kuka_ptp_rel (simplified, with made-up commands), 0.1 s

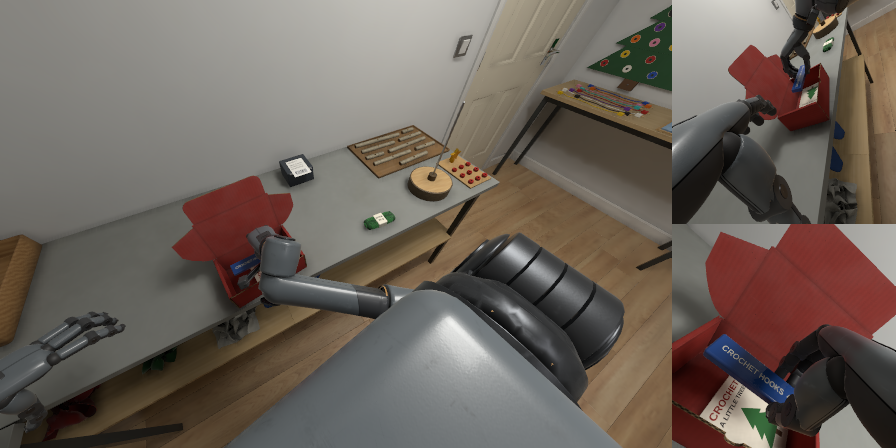R joints 2 21 -43 117 -20 -71 51, 506 -77 908, 21 0 -98, 98 0 21, 27, tips 17 24 123, 25 67 124, 6 67 124, -14 66 121. L joints -11 38 18 126 84 -85 -47, 427 304 974, 9 -18 -98, -46 87 -20, 96, tips 17 37 107, 32 -130 106, 6 -131 107, -20 -130 104. Torso joints 720. Base. Head -37 52. Camera 110 -44 1469, 50 -37 -78, -60 -80 0

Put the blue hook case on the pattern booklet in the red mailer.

R: PTP_REL {A1 1.33, A2 0.02, A3 -0.35, A4 -3.86, A5 0.07, A6 2.53, A7 1.63}
R: GRIP(12.1)
L: PTP_REL {A1 -0.05, A2 -0.01, A3 0.11, A4 -0.01, A5 0.09, A6 -0.04, A7 -0.06}
